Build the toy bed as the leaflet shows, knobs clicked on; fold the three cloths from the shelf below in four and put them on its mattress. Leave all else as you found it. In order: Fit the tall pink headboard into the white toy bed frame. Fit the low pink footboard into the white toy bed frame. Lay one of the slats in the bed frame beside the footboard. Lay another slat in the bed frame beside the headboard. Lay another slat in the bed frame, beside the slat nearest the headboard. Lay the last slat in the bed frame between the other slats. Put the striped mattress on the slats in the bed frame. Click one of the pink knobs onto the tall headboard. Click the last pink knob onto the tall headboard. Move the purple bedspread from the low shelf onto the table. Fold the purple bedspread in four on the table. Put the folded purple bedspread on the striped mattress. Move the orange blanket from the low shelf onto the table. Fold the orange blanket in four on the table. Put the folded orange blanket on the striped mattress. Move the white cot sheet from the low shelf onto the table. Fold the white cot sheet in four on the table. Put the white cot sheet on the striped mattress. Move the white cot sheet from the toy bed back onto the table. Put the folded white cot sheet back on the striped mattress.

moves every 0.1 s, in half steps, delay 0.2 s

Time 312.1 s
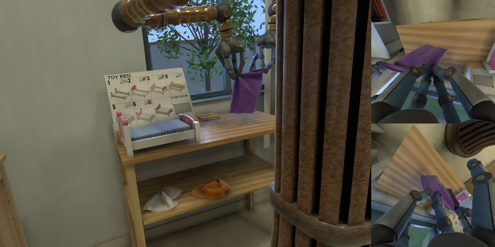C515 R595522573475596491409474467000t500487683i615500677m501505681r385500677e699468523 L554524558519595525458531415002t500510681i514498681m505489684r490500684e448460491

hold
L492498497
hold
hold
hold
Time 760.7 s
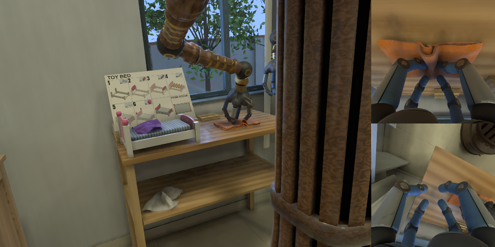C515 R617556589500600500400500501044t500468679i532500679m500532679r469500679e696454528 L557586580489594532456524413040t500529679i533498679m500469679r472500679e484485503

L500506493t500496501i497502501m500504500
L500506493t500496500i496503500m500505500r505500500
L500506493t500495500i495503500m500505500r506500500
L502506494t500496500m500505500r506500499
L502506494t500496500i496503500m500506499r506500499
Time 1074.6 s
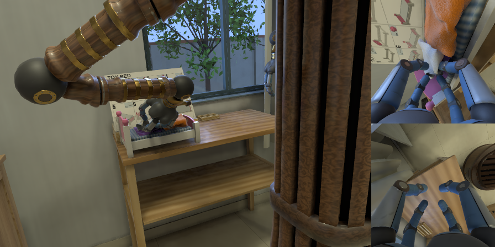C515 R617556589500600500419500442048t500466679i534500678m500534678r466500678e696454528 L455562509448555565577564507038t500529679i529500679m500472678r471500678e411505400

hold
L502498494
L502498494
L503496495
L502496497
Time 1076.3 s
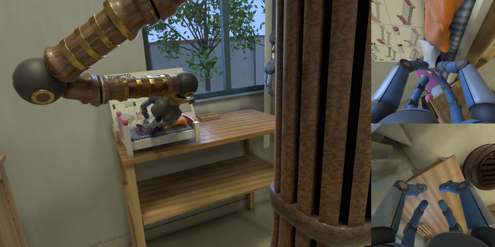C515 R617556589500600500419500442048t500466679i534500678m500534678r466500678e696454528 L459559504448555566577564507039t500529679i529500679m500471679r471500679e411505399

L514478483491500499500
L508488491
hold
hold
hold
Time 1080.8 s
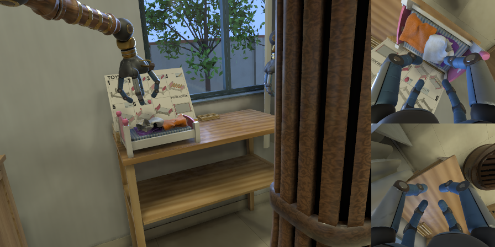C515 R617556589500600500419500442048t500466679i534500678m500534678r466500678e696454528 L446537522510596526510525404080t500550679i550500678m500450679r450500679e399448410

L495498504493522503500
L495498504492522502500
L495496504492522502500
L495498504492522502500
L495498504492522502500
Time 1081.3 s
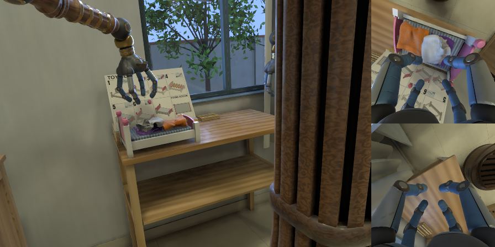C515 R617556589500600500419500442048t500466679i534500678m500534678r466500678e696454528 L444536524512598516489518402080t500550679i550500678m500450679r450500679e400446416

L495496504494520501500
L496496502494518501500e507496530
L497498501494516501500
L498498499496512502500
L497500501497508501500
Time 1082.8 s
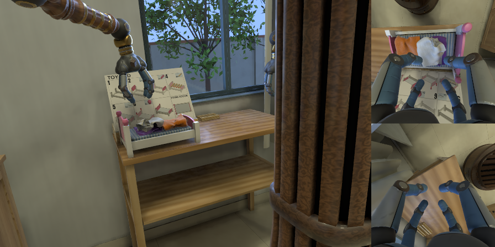C515 R617556589500600500419500442048t500466679i534500678m500534678r466500678e696454528 L443536525514599504457510410080t500550679i550500678m500450679r450500679e401446424

L502502497507522497500
L502502497507522497500
L502502497505522496500
L500502496505522496500
L500500496506522499500
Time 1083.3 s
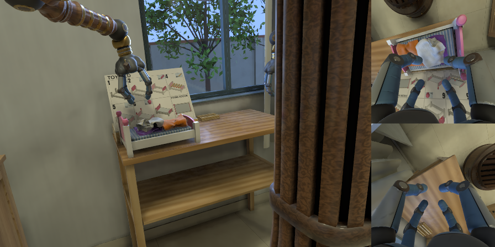C515 R617556589500600500419500442048t500466679i534500678m500534678r466500678e696454527 L443537525518598507439516423080t500550679i550500678m500450679r450500679e401449421

L500502496506522499500
L502502497507522497500
L501502498507522497500e500510500
L499500497507522497500
L502500497504522498500
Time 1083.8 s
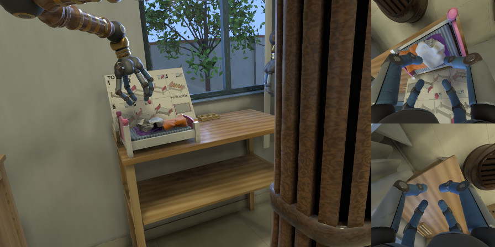C515 R617556589500600500419500442048t500466679i534500678m500534678r466500678e696454527 L444538524522597507424522438080t500550679i550500678m500450679r450500679e400454419

L502502497504520498500
L502502497507520497500
L500502496507522497500
L502500497507522497500
L501502498507522497500
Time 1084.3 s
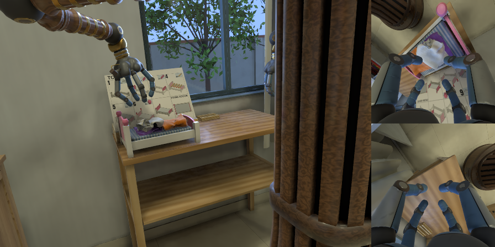C515 R617556590500600500419500442048t500466679i534500678m500534678r466500678e696454528 L444538524526596508414527457080t500550679i550500678m500450679r450500679e400457418

L501502498506522499500e502508508
L500502496504522498500
L500500496504522498500
L502500497507522497500
L502502497507522497500
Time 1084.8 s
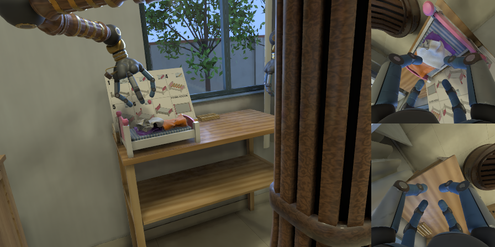C515 R617556589500600500419500442048t500466679i534500678m500534678r466500678e696454528 L444539524529595507408530476080t500550679i550500678m500450679r450500679e400460418

L502502497507522497500
L501502498506522499500e502506511
L501502498506522499500
L502500497505522496500
L502500497505522496500
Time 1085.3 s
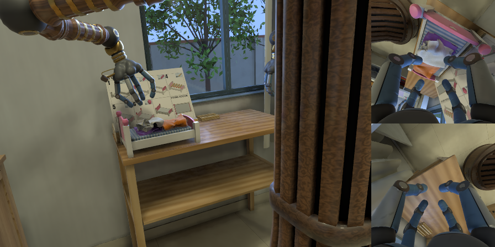C515 R617556589500600500419500442048t500466679i534500678m500534678r466500678e696454528 L445540523533594505406533500080t500550679i550500678m500450679r450500679e400463418

L502502497506522499500
L502502497506522499500
L502502497507522497500e502506511
L501502498507520497500
L499500497504518498500
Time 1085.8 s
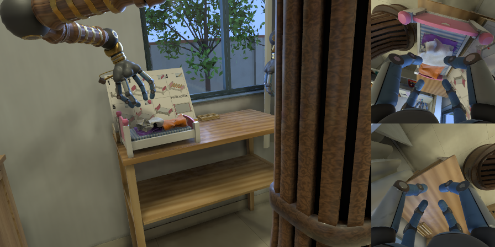C515 R617556589500600500419500442048t500466679i534500678m500534678r466500678e696454528 L445540523536593502408535520080t500550679i550500678m500450679r450500679e401466418

L502500497504516498500
L502500497503512499500
L499500497503508499500
hold
L501498498500500500500
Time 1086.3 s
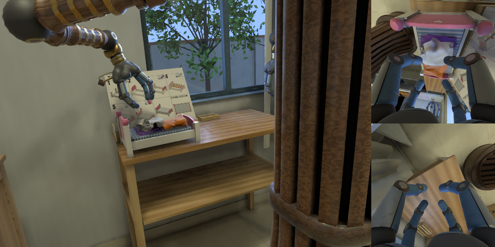C515 R617556589500600500419500442048t500466679i534500678m500534678r466500678e696454528 L445541522539592500415536538080t500550679i550500678m500450679r450500679e401468419

hold
hold
L499498497499502502500
L499496494500506504500
L499496494500508507500
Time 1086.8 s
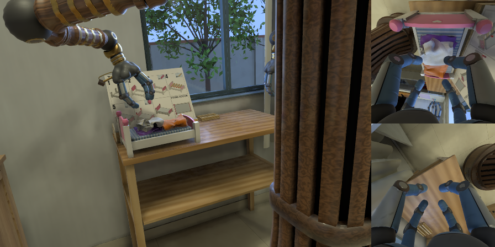C515 R617556589500600500419500442048t500466679i534500678m500534678r466500678e696454528 L445541523539592500415536539080t500550679i550500678m500450679r450500679e401468420

L497494493500510507500
L497494493499514509500
L498492492500516512500
L498492492499516513500
L496492491499516513500e504474524
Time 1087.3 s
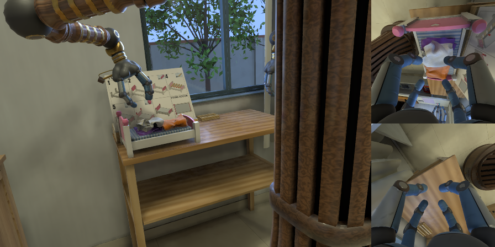C515 R617556589500600500419500442048t500466679i534500678m500534678r466500678e696454528 L444540521533594496417531547080t500550679i550500678m500450679r450500679e401465422

L496492491499518513500e503472521
L496492491499518513500e503474518
L496494491499516513500
L496492491500516512500
L496492491500516512500
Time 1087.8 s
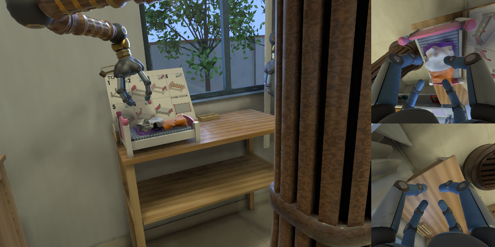C515 R617557589500600500419500442048t500466679i534500678m500534678r466500678e696454528 L443539519520598491423521560080t500550679i550500678m500450679r450500679e402458425

L495492490499516513500
L496492491499518513500
L498492492499516513500
L498494492498514511500
L497496493499512509500
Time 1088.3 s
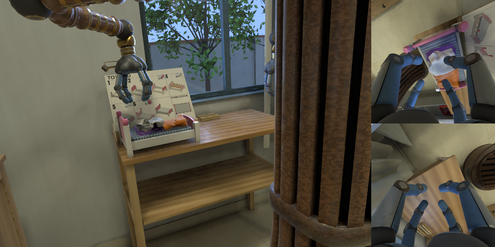C515 R617556589500600500419500442048t500466679i534500678m500534678r466500678e696454527 L441537517506599488431513571080t500550679i550500678m500450679r450500679e402453428

L497496493500508507500
L499496494500506504500
hold
L499498497
hold
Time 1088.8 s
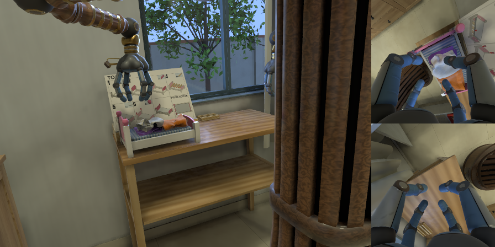C515 R617556589500600500419500442048t500466679i534500678m500534678r466500678e696454527 L440536516497599487438509578080t500550679i550500678m500450679r450500679e403449430

hold
Li501500501r499500500
Lt500509503i515500504m500492503r487500503
Lt500526505i544500504m500472505r454500503
Lt500543503i567500494m500454502r432500495
Lt500547497i567500482m500453497r431500482
Lt500529496i550500477m500468495r451500477
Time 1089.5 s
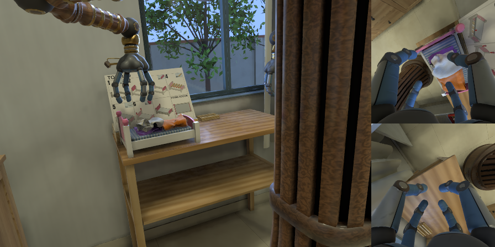C515 R617556589500600500419500442048t500466679i534500678m500534678r466500678e696454527 L440536516497599487438509578118t500569684i580500684m500431684r420500684e403449430

Lt500515496
Lt500507498i514500489r487500490
Lr493500495
Lt500500499
Lt500494500m500502500
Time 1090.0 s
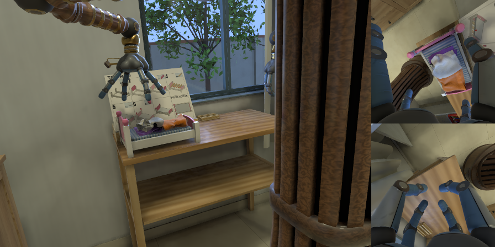C515 R617556589500600500419500442048t500466679i534500678m500534678r466500678e696454527 L440536516497599487438509578195t500611679i644500659m500391679r356500659e403449430

L501502498t500489500m500508500e501496506
L501504498t500488500m500511499
L499504497t500490500m500510499
L499506497t500493500m500511500
L499504497t500495500m500512500
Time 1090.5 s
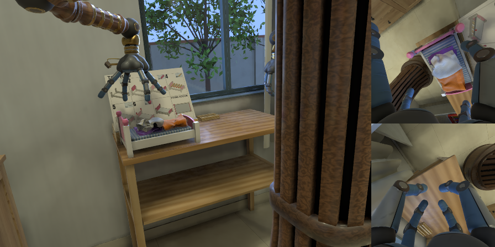C515 R617556589500600500419500442048t500466679i534500678m500534678r466500678e696454528 L441536516497599487438509578177t500598679i646500657m500401679r356500659e403448430

L500504496t500495500m500512500
L500504496t500494500m500512500
L499504497t500493500m500512500
L499504497t500492500m500512500
L499504497t500492500m500512500
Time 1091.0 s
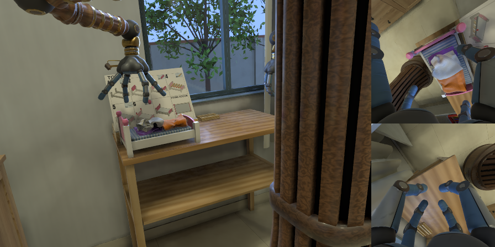C515 R617556589500600500419500442048t500466679i534500678m500534678r466500678e696454528 L440538516497599487438509578152t500589679i646500657m500417679r356500659e403450430

L501504498t500492500m500512500
L501504498t500492500m500512500
L499504497t500491500m500512500
L499506497t500491500m500512500
L499506497t500489500m500512500
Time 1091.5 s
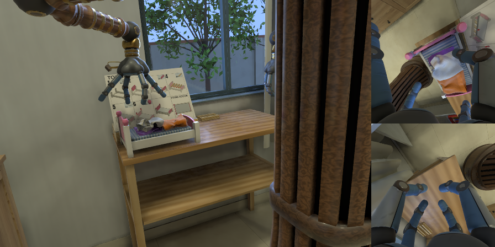C515 R617556590500600500419500442048t500466679i534500678m500534678r466500678e696454528 L440539516497599487438509578117t500575679i646500657m500438679r356500659e403451430

L501504498t500488500m500512500
L501504498t500488500m500512500
L499504497t500488500m500512500
L499504497t500488500m500512500
L499504497t500488500m500506500
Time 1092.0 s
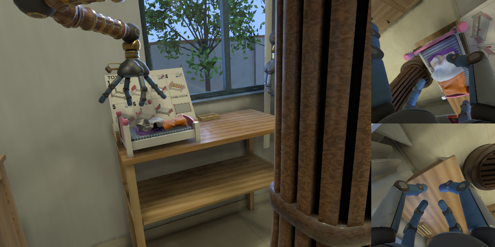C515 R617556589500600500419500442048t500466679i534500678m500534678r466500678e696454528 L440541516497599487438509578081t500556679i646500657m500456679r356500659e403452430

L501504498t500487500m500506500
L501504498t500487500m500504500
L499506497t500498499m500504499
L499506497t500493497i496500504m500513495r501500500
L499504497t500495500i500501500m500501500r498500498
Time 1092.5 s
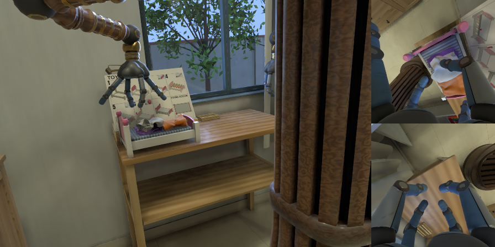C515 R617556589500600500419500442048t500466679i534500678m500534678r466500678e696454528 L440543516497599487438509578049t500536679i646500657m500467679r356500659e403453430

L499504497t500493498i498500502m500507497r499500499
L499504497t500489495i496500504m500514493r501500500
L501504498t500501501i502500498m500497501r496500496
L501504498m500490504r495500496
L499504497r496500497
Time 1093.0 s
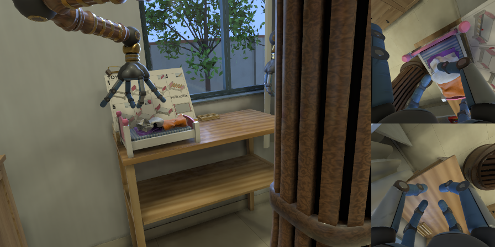C515 R617556589500600500419500442048t500466679i534500678m500534678r466500678e696454528 L440544515497599487438509578030t500528676i642500661m500478675r360500663e403454430

L499504497i502500498r495500496
L501506498r497500497
L501506498
L499504497r497500497
L499504497r496500496
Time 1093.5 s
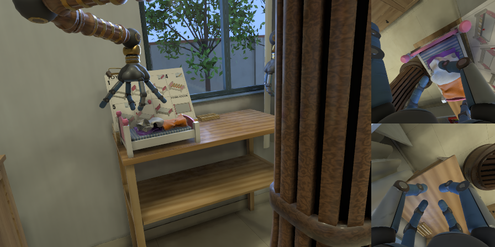C515 R617556589500600500419500442048t500466679i534500678m500534678r466500678e696454528 L440546516497599487438509578044t500532679i646500658m500469678r357500660e403455430

L501504498
L501504498
L499504497r497500497
L499504497
L501504498e501498506
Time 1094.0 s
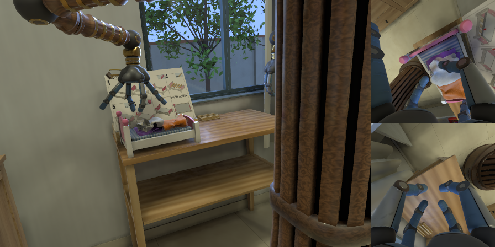C515 R617556589500600500419500442048t500466679i534500678m500534678r466500678e696454528 L440547516497599487438509578044t500532679i646500657m500469678r357500660e403456430

L501504498r497500497
L500504496
L500504496
L501506498r497500497
L501506498
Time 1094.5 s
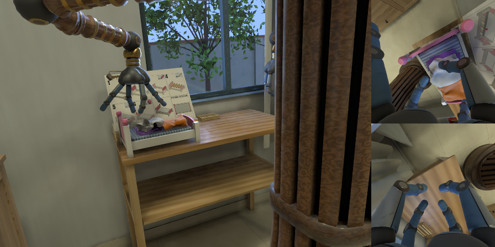C515 R617556590500600500419500442048t500466679i534500678m500534678r466500678e696454527 L440549516497599487438509578044t500532679i646500657m500469678r359500662e403456431

L499504497r497500497
L499504497r497500497
L501504498r497500497
L501504498r497500497
L498504499r496500497
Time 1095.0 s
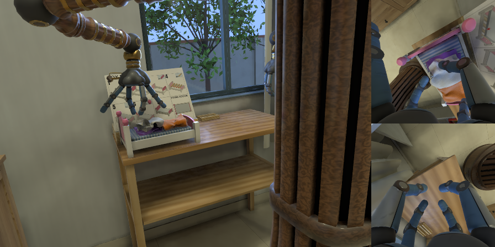C515 R617556589500600500419500442048t500466679i534500678m500534678r466500678e696454527 L440551515497599487438509578044t500532679i646500657m500469678r361500664e403457431

L498504499
L501504498r494500495
L501504498r495500496
L499504497r495500496
L499504497
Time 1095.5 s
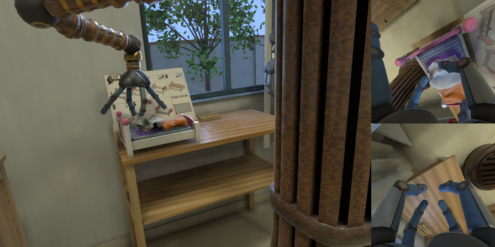C515 R617556589500600500419500442048t500466679i534500678m500534678r466500678e696454527 L440552516497599487438509578044t500532679i646500657m500469678r358500661e403458431

L499504497
L501504498r498500498
hold
hold
hold
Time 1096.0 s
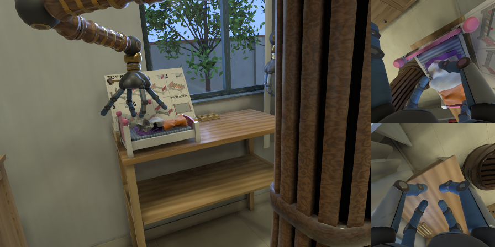C515 R617556589500600500419500442048t500466679i534500678m500534678r466500678e696454527 L440554516497599487438509578044t500532679i646500657m500469678r356500659e403459431

hold
L499500497503502499500
hold
L499502497503504499500
L498504496504504498500
L498504496505504496500
L498504499505504496500
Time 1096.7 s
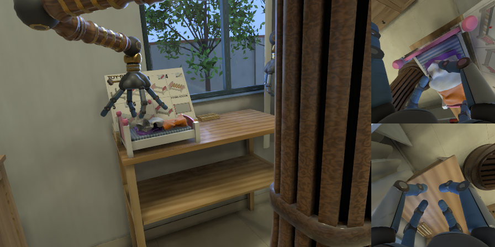C515 R617556589500600500419500442048t500466679i534500678m500534678r466500678e696454527 L440554516497599489440508580044t500532679i646500657m500469678r356500659e403459430

L498504499506504499500
L498504496506504499500
L498504496504504498500
L498504499505504496500
L498506499505504496500
